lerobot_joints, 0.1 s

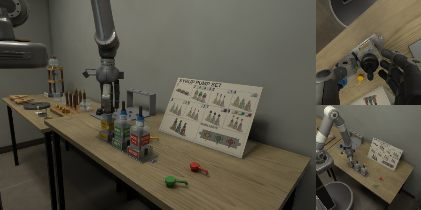R joints -8 33 -10 140 32 11 -101, 391 -12 154, 0 0 -100, 45 89 0, 58, tips 0 -41 176, 30 39 178, 0 40 178, -30 39 178. Torso joints 923. Base. Camera 88 -882 381, 52 82 -23, 85 -53 3
{"j1.pos": -8.0, "j2.pos": 32.7, "j3.pos": -10.2, "j4.pos": 140.1, "j5.pos": 32.1, "j6.pos": 10.8, "j7.pos": -100.9, "grip.pos": 38, "thumb_x.pos": 0.0, "thumb_y.pos": -41.4, "thumb_z.pos": 175.7, "index_x.pos": 30.3, "index_y.pos": 39.1, "index_z.pos": 177.9, "middle_x.pos": 0.0, "middle_y.pos": 39.9, "middle_z.pos": 178.1, "ring_x.pos": -30.3, "ring_y.pos": 39.3, "ring_z.pos": 178.0, "t1.pos": 922.9, "forward.pos": 0.0, "left.pos": 0.0, "turn_left.pos": 0.0}

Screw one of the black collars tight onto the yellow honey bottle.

{"j1.pos": -6.9, "j2.pos": 32.7, "j3.pos": -9.1, "j4.pos": 139.9, "j5.pos": 28.6, "j6.pos": 10.5, "j7.pos": -104.5, "grip.pos": 38, "thumb_x.pos": 0.0, "thumb_y.pos": -41.8, "thumb_z.pos": 175.8, "index_x.pos": 30.3, "index_y.pos": 39.5, "index_z.pos": 177.9, "middle_x.pos": 0.0, "middle_y.pos": 40.1, "middle_z.pos": 178.3, "ring_x.pos": -30.3, "ring_y.pos": 39.6, "ring_z.pos": 178.1, "t1.pos": 922.9, "forward.pos": 0.0, "left.pos": 0.0, "turn_left.pos": 0.0}
